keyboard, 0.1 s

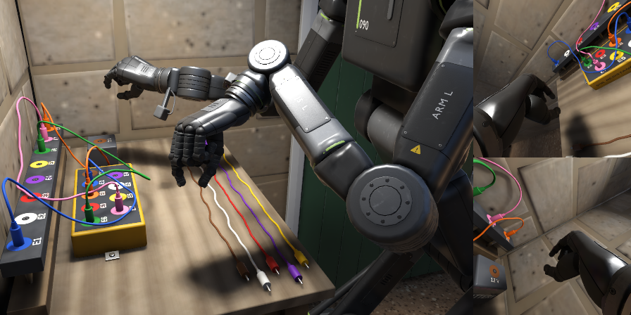R -294 270 1000, -64 54 55, -70 -71 -11, 10, tips 15 29 124, 15 65 126, 6 43 74, -10 40 66, -22 39 59. L -66 304 595, -14 94 -31, 87 26 41, 11, tips 15 -28 124, 15 -65 125, 6 -43 74, -10 -40 66, -21 -39 60. Base. Camera 460, 1 41 91, 100 -2 0

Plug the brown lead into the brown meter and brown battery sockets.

R> d9 f1 w2 i5 e2 l2 L> d4 f1 s4 k2 l2
